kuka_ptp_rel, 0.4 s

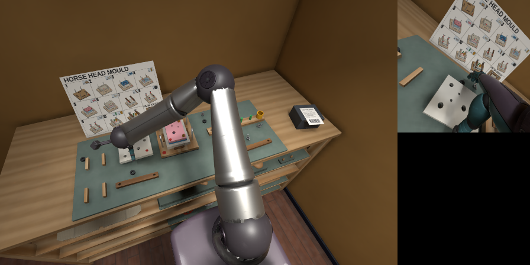R joints 6 60 57 100 -106 55 102, 552 265 63, 1 0 -100, 100 1 1, 96, tips 15 -31 112, 21 123 113, 4 123 114, -12 126 109, -29 119 90. Torso joints 711. Base. Camera 14 130 751, 59 -20 -78, -32 -95 0

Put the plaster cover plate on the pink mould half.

PTP_REL {A1 -0.61, A2 1.21, A3 -1.15, A4 -0.14, A5 -1.65, A6 -0.39, A7 1.40}
SET_thumb({thumb_x 0.0, thumb_y -0.6, thumb_z -1.4})
SET_index({index_x 0.0, index_y -5.5, index_z 5.2})
SET_middle({middle_x 0.0, middle_y -5.9, middle_z 5.2})
SET_ring({ring_x 0.2, ring_y -6.3, ring_z 5.0})
SET_little({little_x 1.0, little_y -4.3, little_z 4.9})
